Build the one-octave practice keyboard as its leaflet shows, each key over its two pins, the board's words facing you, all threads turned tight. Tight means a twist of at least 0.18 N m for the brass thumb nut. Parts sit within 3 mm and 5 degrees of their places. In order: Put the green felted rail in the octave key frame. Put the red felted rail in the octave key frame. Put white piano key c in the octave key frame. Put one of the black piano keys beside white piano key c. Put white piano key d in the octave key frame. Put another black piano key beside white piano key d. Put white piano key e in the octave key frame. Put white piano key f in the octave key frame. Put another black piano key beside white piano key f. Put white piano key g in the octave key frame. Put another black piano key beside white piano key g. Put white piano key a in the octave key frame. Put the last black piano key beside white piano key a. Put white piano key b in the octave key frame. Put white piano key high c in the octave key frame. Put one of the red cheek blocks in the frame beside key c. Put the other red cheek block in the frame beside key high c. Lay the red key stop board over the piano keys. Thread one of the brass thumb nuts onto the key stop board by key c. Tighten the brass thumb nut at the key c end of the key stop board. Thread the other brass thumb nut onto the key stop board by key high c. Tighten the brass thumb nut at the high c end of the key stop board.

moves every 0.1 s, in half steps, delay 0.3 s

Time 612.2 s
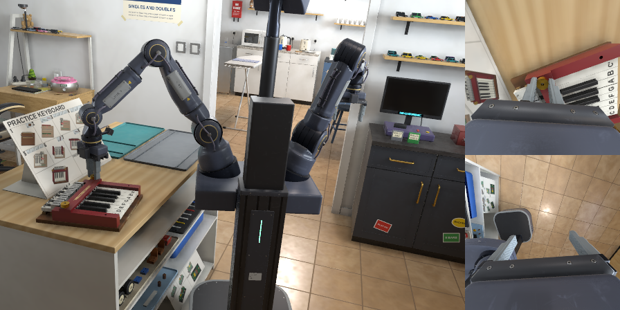C521 R639613680500600500600500505110e608535611 L386659581501600500584500446023e437547609

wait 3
L500500498500500500510
L500500498500500500509
hold
hold
L502498500500478500500
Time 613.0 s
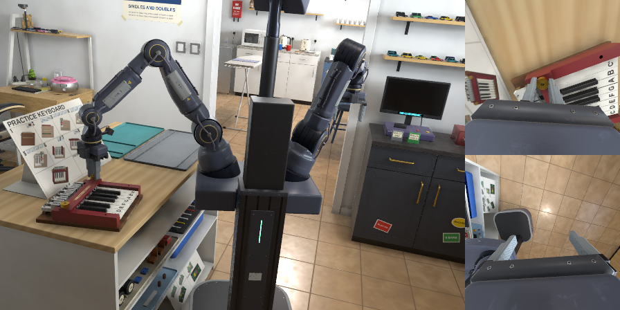C521 R639613680500600500600500505110e608535611 L386659581501600500584500446024e436547609

L502498498500438500500
L500500498500406500500
L500500500500396500500
L502498500500394500500
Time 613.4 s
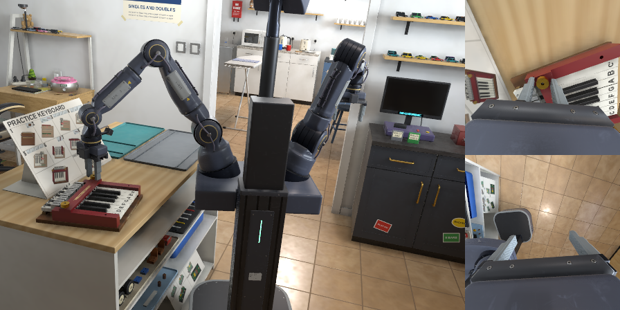C521 R638613680500600500600500505110e608535611 L386658581500600500590500457033e436547610

L502498500500396500500
L500500500500394500500
L500500500500396500500
L502498500500398500500
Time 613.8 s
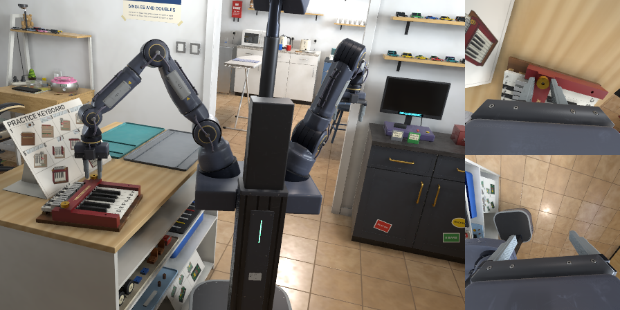C521 R638613680500600500600500505110e608535611 L386658581500600500595500532032e435548612

L502498500500398500500
L500498500500396500500
L500500500500396500500
L502500500500396500500
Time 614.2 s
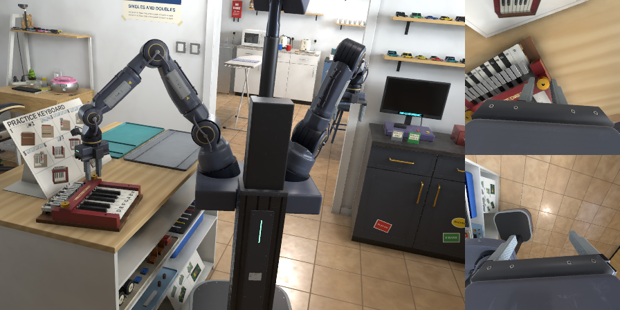C521 R638613680500600500600500505110e608535611 L386658581500600500544500590032e434548615

L502500500500398500500
L502498500500396500500
L500498500502394500500
L500498500502394500500
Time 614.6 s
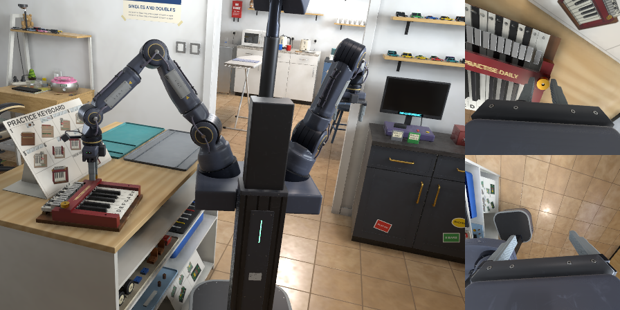C521 R638613680500600500600500505110e608535611 L386659581500600500459500591032e433549618

L500500498500396500500
L500500500500396500500
L502498500500396500500
L502498500500396500500
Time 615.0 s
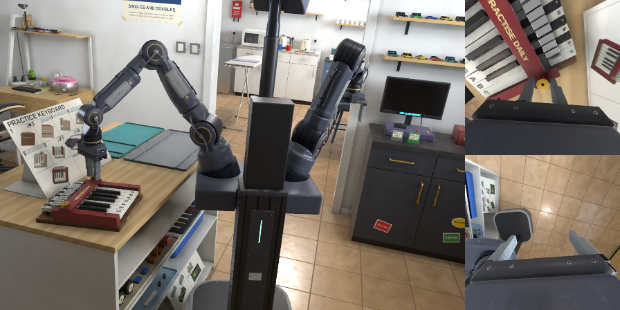C521 R638613680500600500600500505110e608535611 L386658581500600500410500544032e432551622

L502500500500396500500
L500500500500394500500
L500498500500396500500
L500498500500414500500
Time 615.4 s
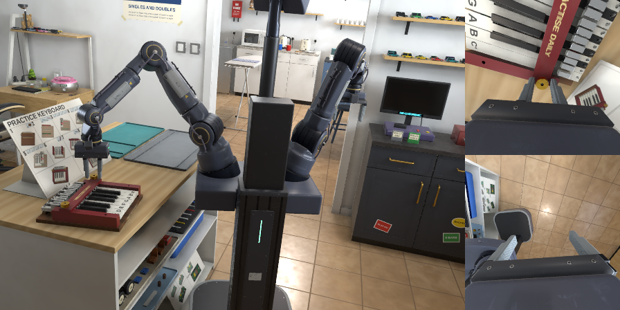C521 R638613680500600500600500505110e608535611 L386658581500600500409500459032e430553626

L502500498500456500500
hold
hold
L500498500500502500468
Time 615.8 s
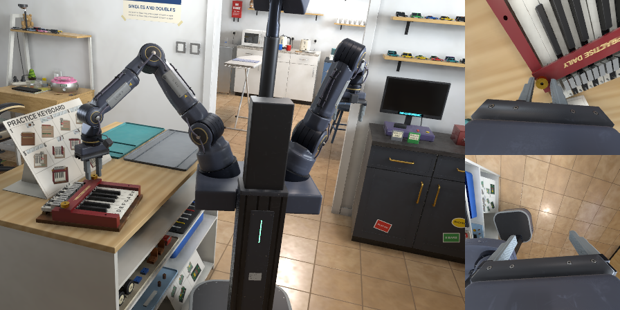C521 R638613680500600500600500505110e608535611 L386658581500600500447500415032e428555630

hold
hold
hold
hold
hold
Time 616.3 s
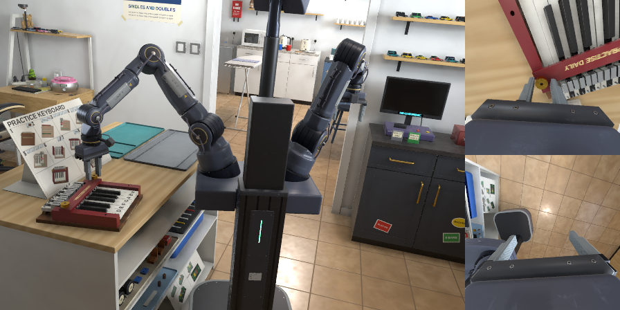C521 R638613680500600500600500505110e608535611 L386658581500600500447500415032e428555630

L500498498500520500500
L500500498500560500500
L500500498500592502500
L500500498500602502500
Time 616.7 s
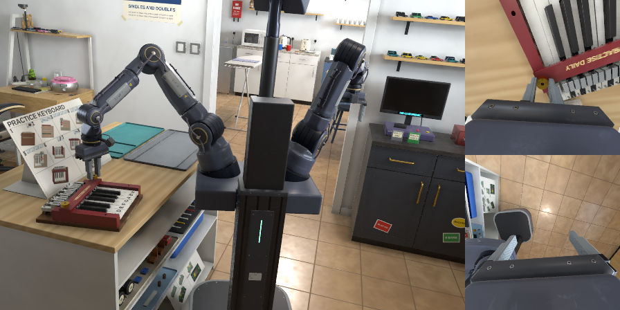C521 R639613680500600500600500505110e608535611 L386658581500600500445500416023e428555630

L500500498500604500500
L500500498500606500500
L500500498500606500500
L500500498500604500500
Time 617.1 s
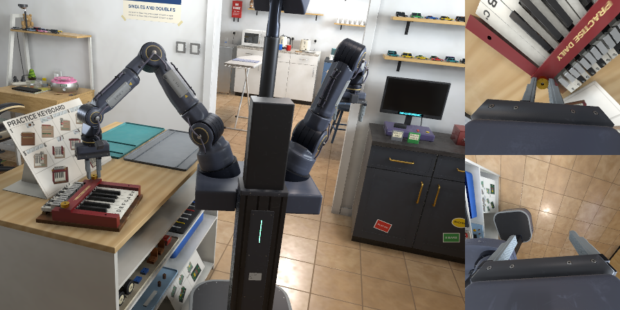C521 R639613680500600500600500505110e608535611 L386658581500600500405500468023e430552625

L500500498500602500500
L500500498500606500500
L500500498500606500500
L500500498500606500500
